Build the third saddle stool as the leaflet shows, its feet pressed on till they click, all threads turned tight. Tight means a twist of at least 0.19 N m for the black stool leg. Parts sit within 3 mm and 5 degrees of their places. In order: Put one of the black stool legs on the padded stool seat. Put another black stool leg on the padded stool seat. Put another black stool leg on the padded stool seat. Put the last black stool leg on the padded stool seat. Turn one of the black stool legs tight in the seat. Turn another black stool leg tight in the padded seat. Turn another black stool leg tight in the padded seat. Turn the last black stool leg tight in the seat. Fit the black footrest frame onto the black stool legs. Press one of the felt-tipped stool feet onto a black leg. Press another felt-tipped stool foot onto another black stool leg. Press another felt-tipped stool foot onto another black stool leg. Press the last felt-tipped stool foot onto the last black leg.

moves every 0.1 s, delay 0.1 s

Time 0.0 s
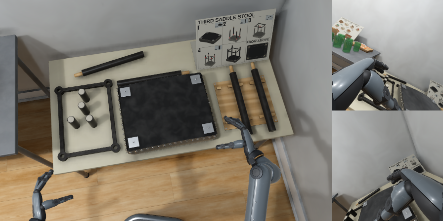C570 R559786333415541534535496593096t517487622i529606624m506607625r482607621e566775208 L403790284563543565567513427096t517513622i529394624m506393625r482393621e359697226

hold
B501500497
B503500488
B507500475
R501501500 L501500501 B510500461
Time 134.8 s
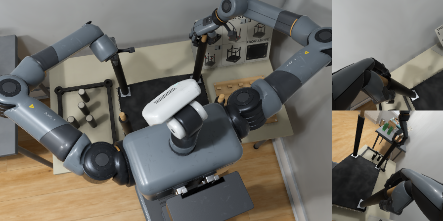C570 R541771427511599501402511485039t518520623i526576625m506574625r485569621e617695373 L451773409505599491543489411039t516481624i526426625m506424625r485431621e403684333

R500499501500441501500m500506499r499510500 L500500501500441500500m500497500
R500499501500441501500i500500499m500502500e472511528 L500501500499441500500i500499499m500500499
R500499501500442500500r500502500 L499501499499441499500
R500499501500442499500i500499500e468501524 L500500498500441499500i500501500
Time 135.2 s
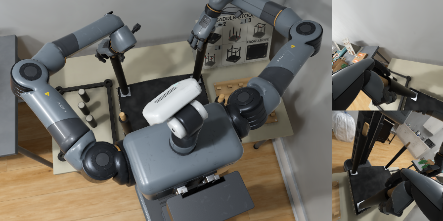C570 R541771427505600508440510421047t518516623i526578625m506579624r485578621e609700382 L451773410510599497593489466046t517485624i526421625m506422625r485422621e412686342

R500499501500441499500t499500500m500499500 L500500498499441500500e524516520
R500498501500441500500 L500500498499442500500
R501499501500442500500 L500500499500442500500
R501500501500441499500 L500501499500442499500
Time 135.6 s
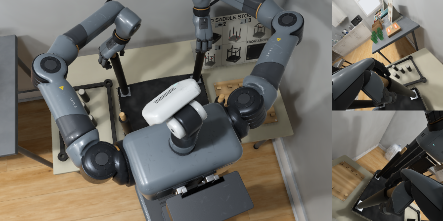C570 R541771427496599510523510403046t517515623i526578625m506578624r485578621e597701391 L451773410509599506585489551046t517485624i526422625m506422624r485422621e421692351

R500499501500441499500 L500500499500442499500
R499499501500442500500 L500500498500442499500
R500500501501442500500 L500500498500442500500
R501500501501441500500e508484494 L500500499500442500500
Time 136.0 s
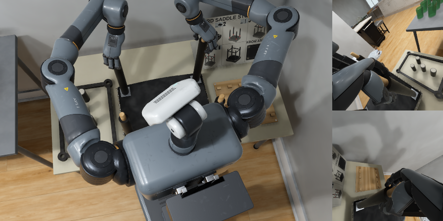C570 R541771427490599504589510456046t517515623i526578625m506578624r485578621e592698393 L451773409502599511515489598046t517485624i526422625m506422624r485422621e424702353

R500500501500441501500 L500500499500442499500
R499499500499442501500 L500500499501442499500
R499500500499442500500t500502500i500498500m500498500r500498500 L500500499501441500500t500498500i500502500m500502500r500502500
R499500500499442500500t500505500i500495500m500495500r500495500 L501499500500441500500t500495500i500505500m500505500r500505500
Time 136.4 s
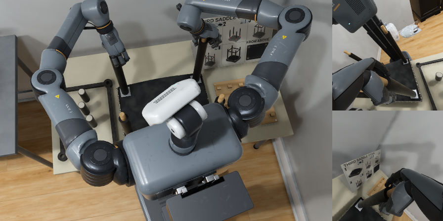C570 R540771428491599494585511551045t517516623i526577625m506578624r485578621e601690387 L451773409492599507426489567046t517485624i526422625m506422624r485422621e412709345

R500500499499442501500i500495500 L501499500501442499500
R500500499499442501500t500504500i500495500m500495500r500495500e531488469 L501499500501442499500t500495500i500505500m500504500r500505500
R500500499499442501500t500503500i499495500m500495500r500495500 L501499500501442499500t500496500i499505500m500504500r500505500e471489464
R499500499499446502500t500503500i499495500m500495500r500495500 L501500500501446499500t500496500i499506500m500499500r500505500
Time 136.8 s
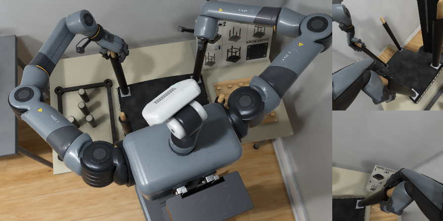C570 R540771427499599489515511598035t517520623i526572625m506571624r485572621e613686375 L451773409489599498402489486035t517479624i526428625m506427624r485429621e399707331

R500500499499451502500t500499500i500499500m500495500r500495500 L501500500501450499500t500496500i500501500m500499500r500505500
R500500499500471501500t500506499i500494498m500498499r500495500 L500499500501471500500t500498500i500502500m500501500r500504500e492484487
R500500499500509501500t501515497i499489497m500497498 L499499499501509500500t501489498i499508498m500504499
R499501500500538501500t502523494i499485496m500494497 L499500500501537500500t502481495i499513497m500507499
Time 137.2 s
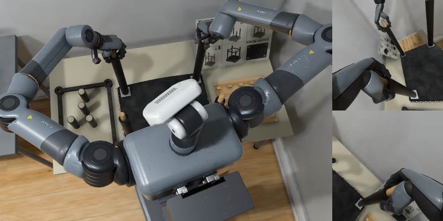C570 R541771427503599490479510597032t516523623i526572625m506570624r486566621e617685370 L451772409491599495413489452032t517477624i526429625m506427624r486434621e396703326

R499500501500551500500t503520495i499485496 L499502500500550500500t502477493i499515496m500507498
R500500501500555499500t504521495i499484496m500492498r500499500 L499501500500554501500
R501499501501557499500e470506531 L500501500500556501500t502478494i499516496m500508498r500502500
R501499501501557499500 L500501500500556501500
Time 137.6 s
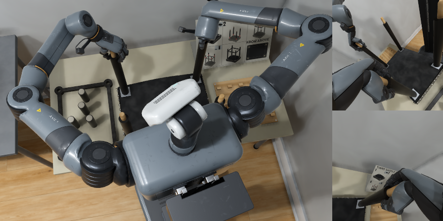C570 R540771427494599491553511584030t515523623i526571625m506569624r486564621e608687381 L451773409490599503404490527030t517476623i526430625m506428624r486435621e405709338

R500499501501557499500 L500501500500556501500e533493533
R500499501501557499500 L500501500500556502500
R501498501501557499500 L500501500500555502500
R501498501500557499500 L500501500500555502500
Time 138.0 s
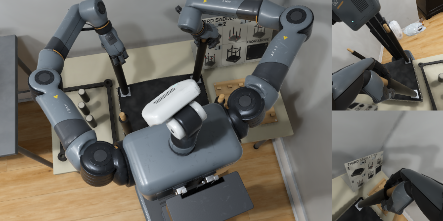C570 R540772427489599497595511528030t515523623i526570625m506569624r486564621e599691388 L451773409495599510446490583030t517476624i526430625m506429624r486436621e415707347

R500498501500556499500t506522494e485512510 L500501500500556502500
R501498500501556499500 L500501500500556502500
R501498500501557499500 L500501500500556502500
R501498500500557499500 L501501500501556502500
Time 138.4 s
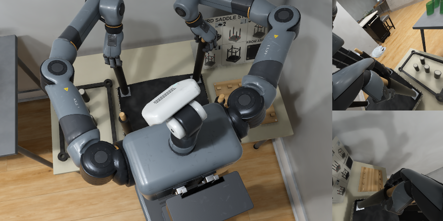C570 R540772427491599507580511440030t515523623i526570625m506569625r486564621e592698393 L451773410505599510534489593030t517476624i526431625m506429624r486436621e424700353

R501498500500557499500e505508498 L501500500501556501500
R501498500500557499500 L501500500500556501500
R501498500500557499500 L501500500500556501500
R501498500500557499500 L501500500501555501500
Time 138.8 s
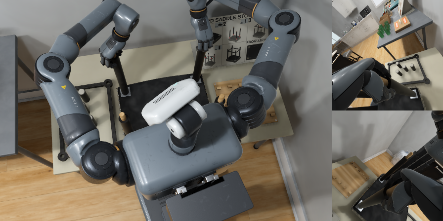C570 R540772427499599511510511401030t515524623i526571625m506569625r486564621e596701391 L451773410510599504592489538030t517476624i526431625m506429624r486436621e421692351

R501498499500557500500 L501500499501556501500
R501499499500556500500 L501500499501556501500
R501499499500557500500t507522494 L501500499501556501500
R501499499500557500500e529486474 L501500499501556500500t501477493
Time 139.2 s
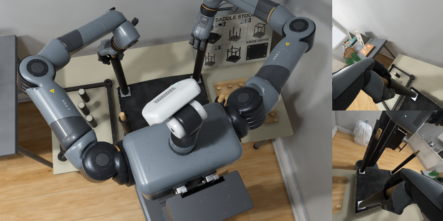C570 R540772427506599509442511419030t515523623i526571625m506569624r486564621e604701386 L451773410510599496594489468030t517476624i526431625m506429624r486436621e415686345

R501499499499557500500 L501500499500556500500
R501499499499556500500 L501500498500555500500
R501499498499554500500 L501500498501553500500
R501499498500553500500 L500500498501551500500
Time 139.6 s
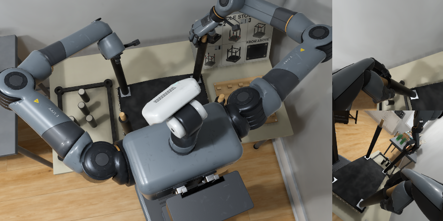C570 R541772428511599502402511487030t517523623i526571625m506569624r486564621e615695375 L452773410504599490541489409030t516476623i526431625m506429624r486436621e405683334

R500499498500548500500 L500500498501547500500
R500499498499543500500 L500500498501542500500
R500499499499538500500 L499499499501536500500
R500499499499523501500 L499499500501522499500
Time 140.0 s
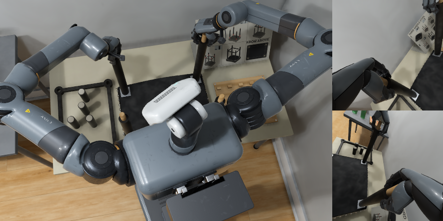C570 R541771428509599495418511556030t517523623i526571625m506569624r486564621e620689366 L452773409496599490470489405030t516476623i526431625m506429624r486436621e397689325

R499499498499509501500 L499499500
hold
R499499498499501500500
hold
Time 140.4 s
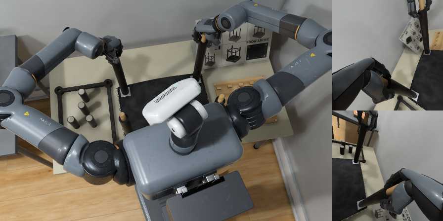C570 R541771427508600494422510561030t517524623i526571625m506569624r486564621e621688366 L452773409496599490464490407030t516476623i526431625m506429624r486436621e396690324

R499499499500500500500
hold
hold
hold
R500500499500500500500t503522494m500494498
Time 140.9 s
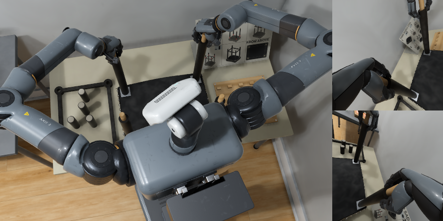C570 R541771428508600495421509561030t518523623i526571625m506569624r486564621e621688366 L452773409497599491464490407030t516476623i526431625m506429624r486436621e396690324

hold
Lt503477493
hold
Rt503519495i499486497 Lt503479494i499513496m500506498
R499499499499499500500t501509498i499494499m500497499 L499499500500498500500t501490498i500506499m500503499
R499499498498497500500t500499500i500501500m500501500 L499499500500494500500t499500500i500499500m500499500
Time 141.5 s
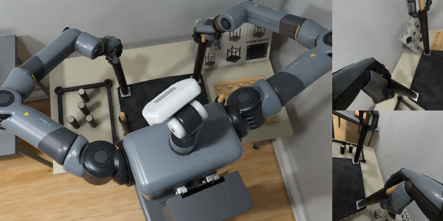C570 R541771427508600496421509560030t517523623i526571625m506569624r486564621e621688366 L451773409497599491464490407030t517476623i526430625m506429624r486436621e396690324

R499500498498486500500r500501500 L500500500500483500500t500501500r500499500
R499500498498471500500t500498500i500501500m500501500r500502500 L499500500500471500500t500501500i500498500m500498500r500498500
R499499498499462500500t500498500i500501500m500502500r500503500 L500500500500463500500t501502500i500498500m500498500r500497500e509490511
R500500499499456501500t500496500i500503500m500503500r500505500 L500500500500456500500t500503500i500497500m500496500r500495500
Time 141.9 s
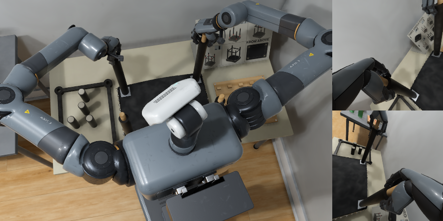C570 R541771427510599496407511535035t517521623i526573625m506572625r486566621e619691369 L451773409500599490494490401035t516478624i526428625m506426625r486435621e399686327

R501500499499449501500t500494500i500505500m500507500r499511500e489522520 L500499500500449500500t500507500i501493500m500494500r499489500
R501500500500444501500r499511500 L499499501500444500500t500505500i500495500m500497500r499489500
R501500501500442501500m500503500 L500499501500442500500
R500499501500441500500 L500500500499441500500
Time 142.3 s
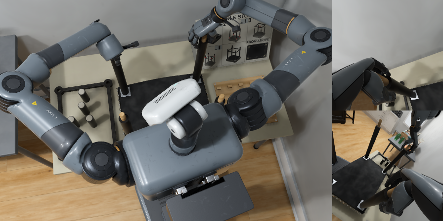C570 R541771427510599503405510470045t517516623i526578625m506578625r485576621e615698375 L451773409507599492557490418045t516484624i526422625m506421625r485425621e404685335

R500499501500441500500 L499501499499441500500
R500499501500441500500e468503525 L499501499499441500500e516509515
R501499501500442499500 L500500498500441499500
R500499501500442499500 L501500499499441500500
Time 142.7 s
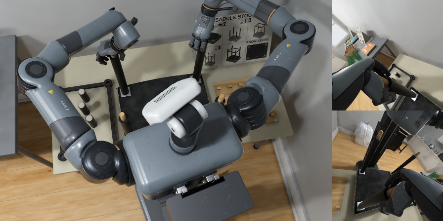C570 R541772427503600509463510408047t517515623i526578625m506579625r485578621e603703387 L451773410511599500599489492046t516484624i526422625m506422625r485422621e415689346

R501500501500442499500 L501501499499442500500
R501499502500441500500 L500500499500442499500
R501499501500441500500e487486506 L499501498500442499500
R500499501501441499500 L499501498500442500500e503520502
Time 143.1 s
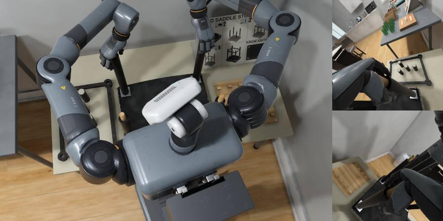C570 R541771427494599508547510412047t517515623i526578625m506579625r485579621e594702392 L451773410508599508569489571046t516484624i526422625m506422625r485422621e423698352

R500499501501441500500 L500500498500442500500
R500499501500442500500 L501499499500442499500
R501500501500442500500 L500500499500442499500
R500500501500442500500 L500500500500442500500
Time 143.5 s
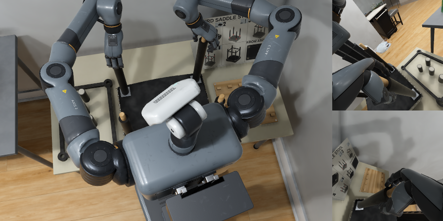C570 R540771428489599500599511492047t517515623i526578625m506579625r485579621e595694391 L451773409498599510478490597046t516484624i526422625m506422625r485422621e420708350

R499500500499442501500t500502501i500499500m500499500r500499500 L500500499501441500500t500498500i500502500m500501500
R499500499499442501500t500506501i499494500m500495500r500495500 L500500499501441500500t500494500i499506500m500505500r500505500
R500500499500442501500t500506500m500495500 L501499500501442499500m500505500
R500500499499442501500t500506500i499494500m500494500r500495500 L501499500501442499500t500495500i499507499m500505500r500505500
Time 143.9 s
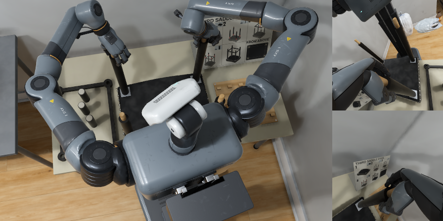C570 R540771427493599492569511571040t517519624i526575625m506576625r485576621e607689382 L451773409490599504411489545039t516481624i526425625m506425625r485424621e407711339

R500500499499442501500t500505500i499494500m500494500r500495500 L501499500501441499500t500496500i499507499m500505500r500505500
R500500499499445501500t500499500i500496500m500494500r500495500 L501499500501445499500t500496500i500502500m500501500r500505500e475487467
R499500499499449501500i500499500m500497500r500495500 L500500500501450499500t501500500i500501500m500501500r501506500
R499500500499457502500t500510498i499492498m500498499r501494500 L500500501501457499500t502491498i500505499m500503499e487477482
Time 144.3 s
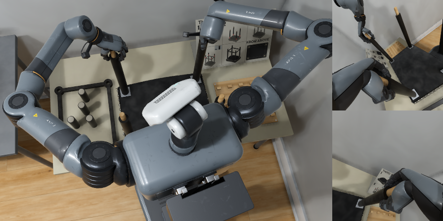C570 R540771427501599489502511599033t517521624i526572626m506570625r485570621e615687373 L451773409490599496405489472033t516478624i526429625m506428625r485430621e398709329

R499500500500475502500t501520496i499487497m500495498 L500500500501475500500t503482495i499511497m500506498
Rt502525493i499484496m500493497 L500499499501491500500t502477493i499513496m500507497
R500500500500499501500t502520495i499486497m500494498 Lt502478494m500507498
Rt502516496i499488497m500495498 Lt502478494i499514497m500508498r500502500
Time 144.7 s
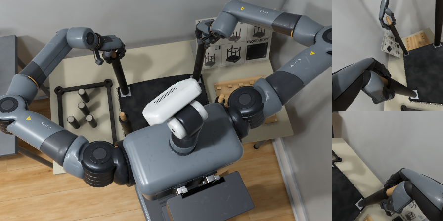C570 R540771427504599491462510592030t516524624i526571625m506570625r486564621e619686367 L451773409492599493424490436030t516476623i526430624m506428624r486434621e395702324

hold
Lr500501500
Rt503516496 Lt503478494
R499500499
R499500498
hold
R499500499499500500500t503518495i499487496
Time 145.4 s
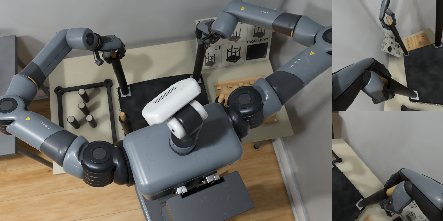C570 R540771427504600491462510592031t516523623i526571625m506570624r486564621e619686367 L451773409492599493424490436030t516476623i526430625m506428625r486435621e395702324

Rt503520494i499485496m500494498
Rt503523494i499484496m500493498
R499499498500512500500 L499499500500515501500
R500499499500530499500t504523494 L499499499500538501500
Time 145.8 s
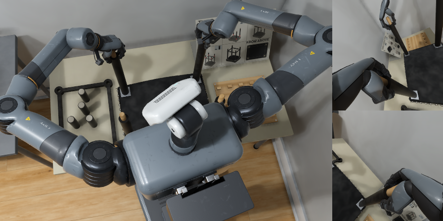C570 R540771427504599490462511592030t516524623i526571625m506570624r486564621e619686367 L451773409492599493424490436030t516476623i526430625m506428625r486435621e395702324

R500500500500541499500t505522494e487500518 L499499499500553501500
R499499500501545499500 L499499499500557500500
R500499500501546499500 L499499499500558501500
R500499500501546499500 L500499500500558501500
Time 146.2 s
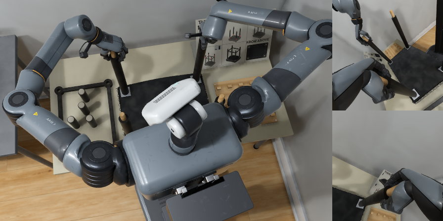C570 R540771427497599490522511597030t516524623i526572625m506570625r486564621e612687377 L451773409490600501401490510030t516476623i526430625m506428625r486435621e403710336

R500499500500545499500 L500499500500557501500
R500498500500545499500 L500499500500558502500
R501498500501545499500 L500499499500558502500
R501498500501546499500e477508518 L500499499500558502500
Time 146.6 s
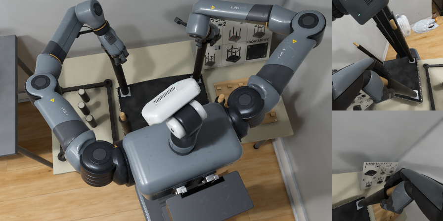C570 R540772427491599493578511562030t516524623i526572625m506570625r486564621e602692386 L451773409495600509443490582030t517476623i526430625m506428625r486435621e417708349

R501498500501546499500 L500499500501557502500
R501498500501545499500 L500499500501557502500
R501498500501545499500 L500499500501557501500
R501498500500546499500 L500499500501556501500
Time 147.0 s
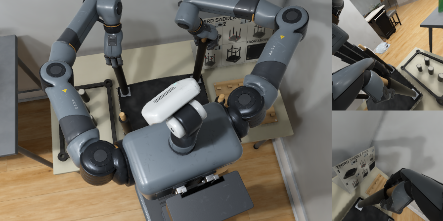C570 R540772427489599500599511500030t516524623i526571625m506570625r486564621e595696392 L451773410503599510524489597030t517476623i526430625m506429625r486435621e424702353

R501497500500546499500 L500499499501549501500
R501497500501546499500 L500499499501540501500
R501497499501545499500e500506500 L500499499501534501500
R501497499501545499500 L500499499501532501500
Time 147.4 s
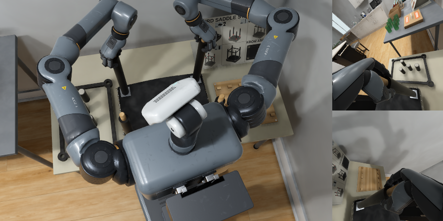C570 R540772427491599506583510445030t516524623i526571625m506570625r486564621e593700393 L451773410509599506575489565030t517476623i526430625m506429625r486435621e423697352

R502497499501545499500 L500499499501531501500
R502497499500546500500 L501499499501532500500
R501497499500546500500 L500498499501532500500
R501498498500546499500t506522494 L500498499500532500500
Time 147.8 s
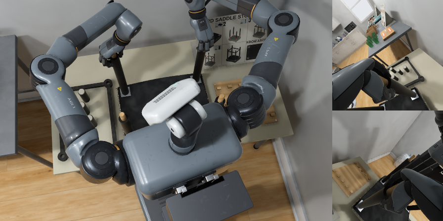C570 R540772427497599510522510403030t516524623i526571625m506570625r486564621e596703391 L451773410510599502598489517030t517476623i526430625m506429625r486435621e418692349

R501498498500546499500 L501499499500531500500
R501498498501545500500 L501498498501531500500t501478493i499514496
R501498498501545500500e525492482 L500498498501531500500
R501498498500546500500 L500498499500531500500
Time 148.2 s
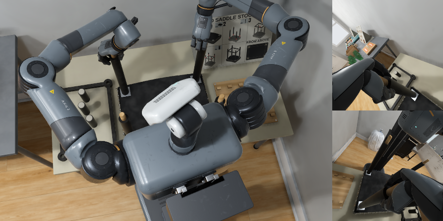C570 R540772427504599510465511407030t517524623i526571625m506570625r486564621e603703387 L451773410510599497597490477030t517476623i526430625m506429625r486435621e414689345

R501498497500546500500 L500498499500531500500
R501498497500545500500 L500498498501531500500
R501498497500545500500 L500498498501532500500
R500498497500544500500 L500498498500532500500
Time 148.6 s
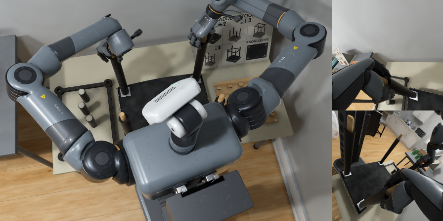C570 R541772428509599506414511449030t517524623i526571625m506570625r486564621e612699379 L451773410508599493575490435030t516476623i526430625m506429625r486435621e408686339

R500498497500539500500 L500498498500531500500
R500498497500531500500 L500498499500531499500
R500498497500527500500 L500498499500531499500
R500499498500496500500 L499499498500495500500t498479494
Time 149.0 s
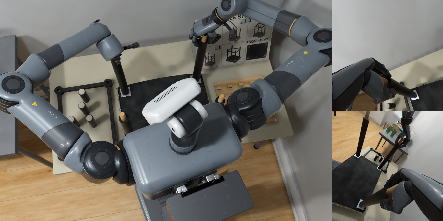C570 R541772427511599499401511508030t517524623i526571625m506570625r486564621e619694370 L452773409503599490532489406029t519476623i526430625m506429625r486435621e401686330

hold
L499500500500491500500
hold
hold
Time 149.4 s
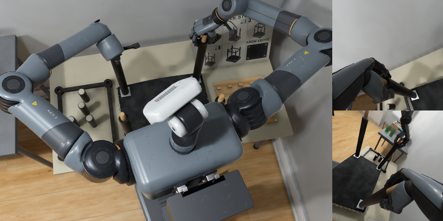C570 R541772428510599500401510500030t518524624i526572625m506569625r486564621e618695371 L452773410503599491541490410029t515475623i525431624m506428625r486435621e402686332

R500499497500505500500 L498499499500505500500
R500499497500511500500 L498498499500511499500
R500499497500514500500 L498498498500513499500
R500499497500513500500 L498498499500512500500
